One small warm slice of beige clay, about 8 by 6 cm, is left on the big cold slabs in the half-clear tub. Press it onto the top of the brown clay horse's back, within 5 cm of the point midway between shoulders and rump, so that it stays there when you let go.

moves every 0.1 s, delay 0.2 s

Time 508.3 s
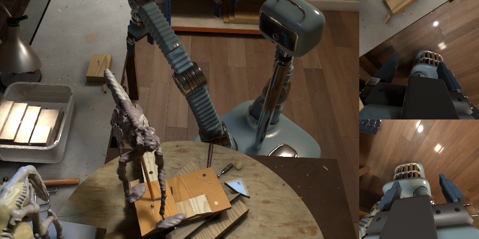C552 R556757609500600500574500567094e617733570 L461746530490599508565500576094e512733477

L449492465506489510500
L451493464505489510500
R501499500 L451495463505488511500
L452497460505487512500
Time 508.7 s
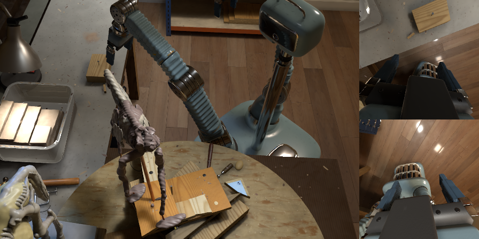C552 R556757608500600500574500567094e617733570 L441744516477596513553501585094e509734474

L455498458505487512500
L457500456504487513500
L458503454504487514500
L461505452503486515500
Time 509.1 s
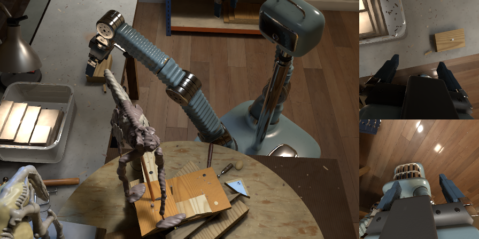C552 R556757609500600500574500567094e617733570 L422744500460591514537502593094e508735468

L464506451503486515500
L467508451503486515500
L469509450503486516500
L471510450502486516500
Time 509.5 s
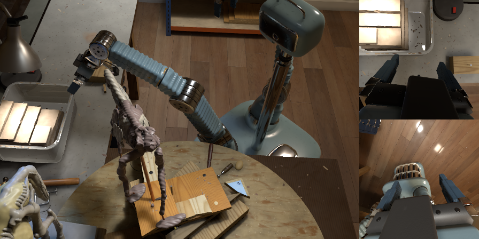C552 R556757609500600500574500567094e617733570 L407747481441581508518503598094e511735458

L473511450502486515500
L475511451502487515500
L477510453501487514500
L481509459501488513500
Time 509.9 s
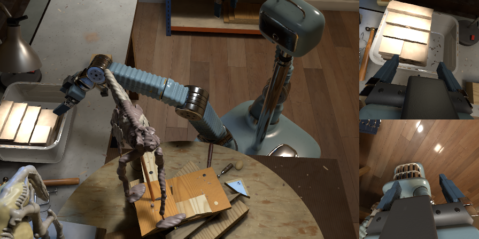C552 R556757609500600500574500567094e617733570 L395752461426567498499502600094e515735451

L485508468501491510500
L492504481501495506500
L497500492500498503500
hold
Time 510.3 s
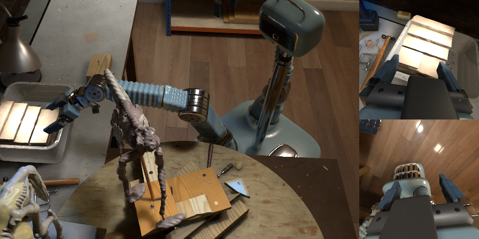C552 R556757608500600500574500567094e617733570 L389756448418557489486500599094e516735450

hold
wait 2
L502497500
hold
L502497500
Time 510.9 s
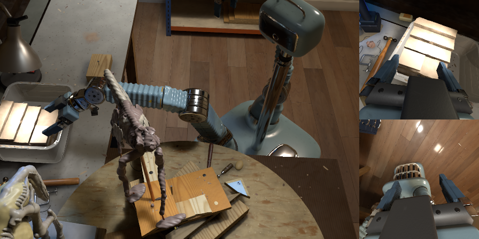C552 R556757608500600500574500567094e617733570 L389756448418556488486500599094e516735450

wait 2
L500498499500501503500
L498498498500503505500
L497499497500505507500
L497499496500506508500
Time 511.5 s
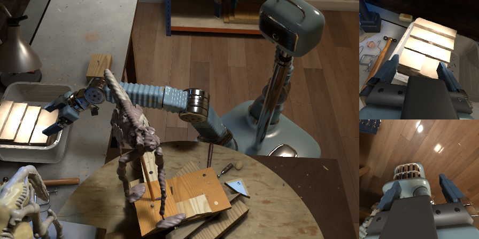C552 R556757609500600500574500567094e617733570 L389756448417554489487500599094e517735449

L497499496500506509500
L496499496499506510500
L495500496499506509500
L495500496500506509500
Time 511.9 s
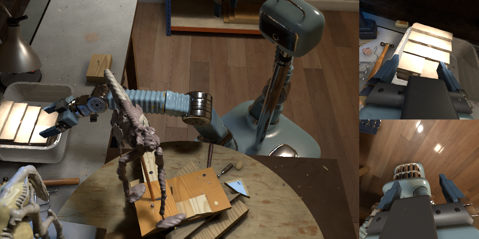C552 R556757608500600500574500567094e617733570 L387756446411544495494499600094e519735446

L495501497500505508500
L495502497500505507500
L493504498500504506500
L492507498500503505500
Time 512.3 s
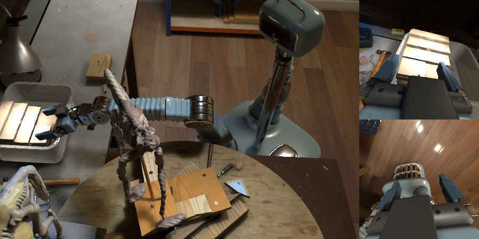C552 R556757608500600500574500567094e617733570 L384757445406534502502499600094e519736442

L492509499
L494509499
L497507500
L499506500
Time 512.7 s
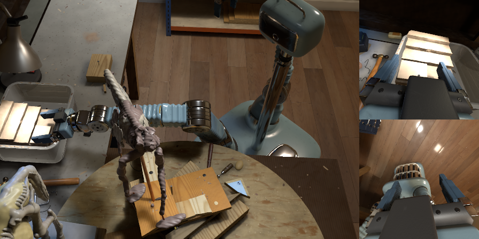C552 R556757608500600500574500567094e617733570 L381761444404529505506500600094e516738440

hold
L501501500500500500485
L502501500
L502501500
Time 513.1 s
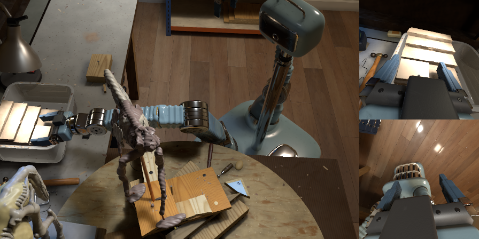C552 R556757608500600500574500567094e617733570 L380763444404529505505500600094e516738441

L502501501
hold
hold
L501499500
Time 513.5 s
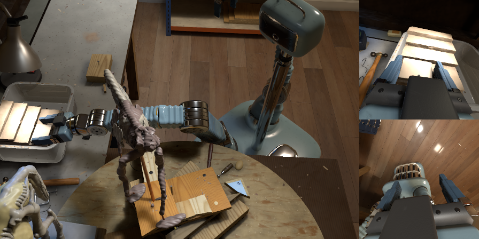C552 R556757608500600500574500567094e617733570 L380764444404529505505500600079e516738441

L501499500500500500489
hold
hold
hold
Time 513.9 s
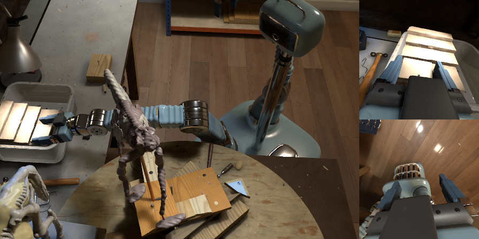C552 R556757608500600500574500567094e617733570 L380764444404528505505500600071e516738441

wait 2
L505488501
L509477501
L517466503e517496497
L525463506501499501500e524494498
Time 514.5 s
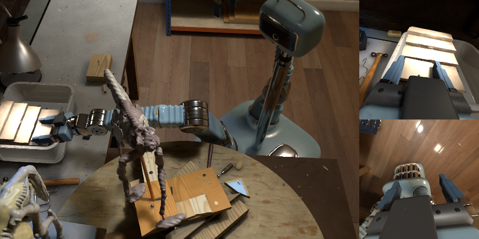C552 R556757609500600500574500567094e617733570 L381761444404529505505500600070e517738441

L532467509501497501500
L536474513502496500500
L540480517502496499500
L545482520502495499500
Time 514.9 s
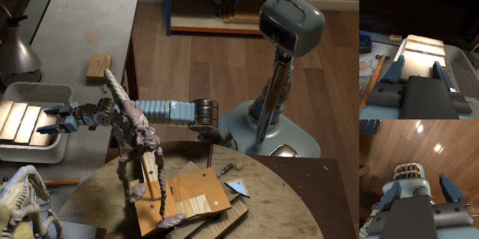C552 R556757608500600500574500567094e617733570 L391750447404528503503499600070e529735442

L549481522501494499500
L550478524501493499500
L548474524501492498500
L545470523501492498500
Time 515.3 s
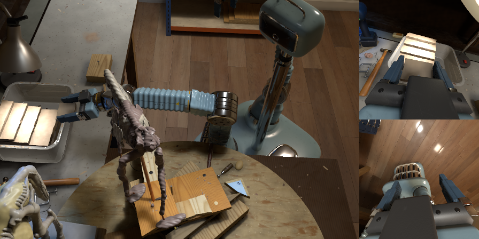C552 R556757609500600500574500567094e617733570 L408743455405530496495497600070e545732447

L542466521501492497500
L540462519500492497500
L537459516500492497500
L536457514500492497500
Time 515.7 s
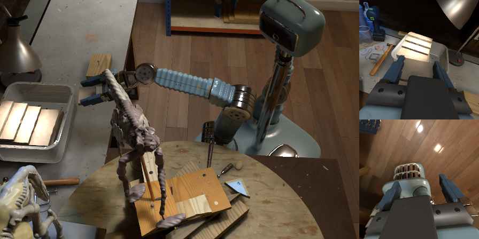C552 R556757609500600500574500567094e617733570 L425731464406532486484497599070e556732451

L535454510500492497500
L534452506499492497500
L533451501499493497500
L533452495498493498500
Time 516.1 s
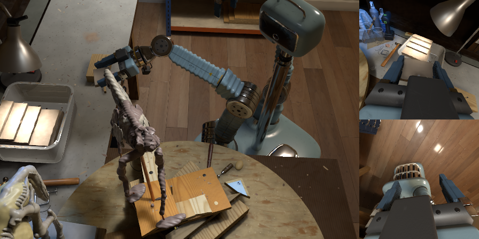C552 R556757609500600500574500567094e617733570 L441712469411536474472499596070e556731455

L534454487498493499500
L534456480498493499500
L534460472497493500500
L534464464497494501500
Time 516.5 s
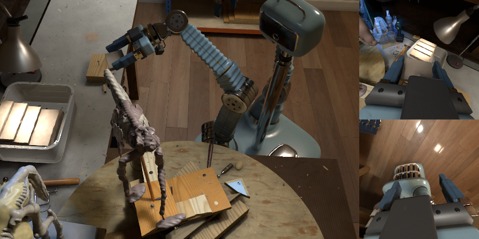C552 R556757609500600500574500567094e617733570 L453696466414538466464502593070e553729459

L534468459497495502500
L533472455497495502500
L531476453496495502500
L529479451496496503500
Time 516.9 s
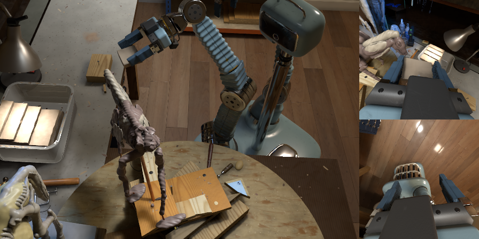C552 R556757609500600500574500567094e617733570 L466683453416535458457505590070e554730459

L529481450496496503500e506504485
L528482451497497503500
L525485455497497503500
L521487461497497502500
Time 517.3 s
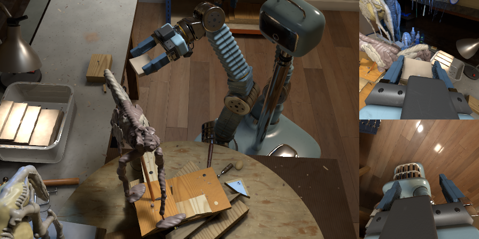C552 R556757609500600500574500567094e617733571 L478675432418530452452508587070e556731454

L515490471498498502500
L508495485499499501500
hold
L501499499
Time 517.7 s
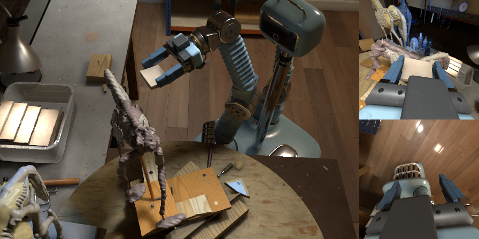C552 R556757609500600500574500567094e617733571 L484671420418526449450509586070e556732451

hold
hold
hold
hold
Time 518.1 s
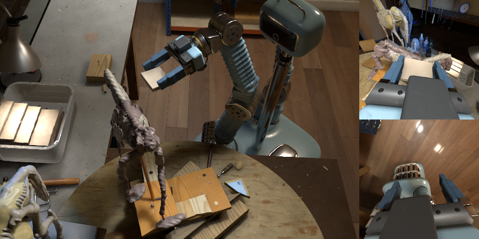C552 R556757609500600500574500567094e617733570 L484671420418526449450510586070e556732451

L500499499
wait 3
L497499493497502500500
L492499487495505499500
L488500481493507499500
L486500479493508499500
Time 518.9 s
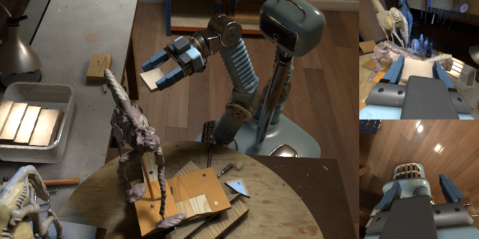C552 R556757609500600500574500567094e617733570 L482671418417525450452513587070e556732449

L485500476493507499500
L483500474493507499500
L484501475495505500500
L485501476496503500500
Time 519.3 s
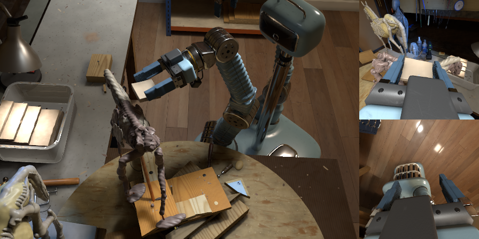C552 R556757609500600500574500567094e617733571 L475672407412522458463523590070e553734443

L488501479
L490502483
L493504487
L496506490
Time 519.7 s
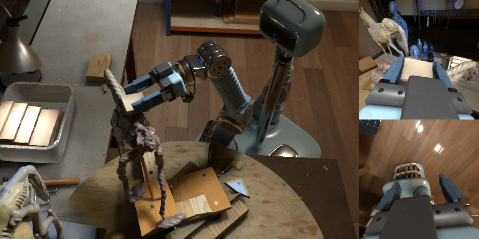C552 R556757609500600500574500567094e617733570 L470674399411521459464525590070e548735439

L498506493
L499505496
L500503498
L500502499501500500516
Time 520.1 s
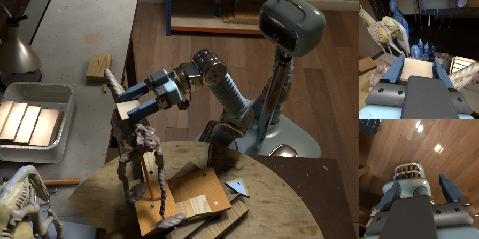C552 R556757609500600500574500567094e617733570 L469676397411520459464526590070e550736436

hold
hold
hold
hold
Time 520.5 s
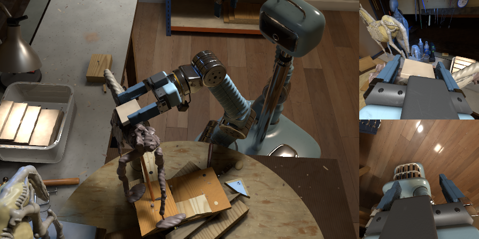C552 R556757609500600500574500567094e617733570 L468677397411521459464525590086e551737436

hold
L501498500
L501494501
L500489502
L500485502502500501500
L500486501504500502500
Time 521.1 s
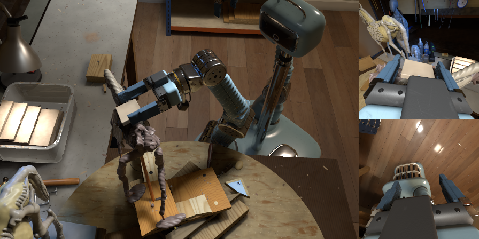C552 R556757608500600500574500567094e617733570 L468675397411521459464525590086e548736437

L500491501
hold
hold
hold
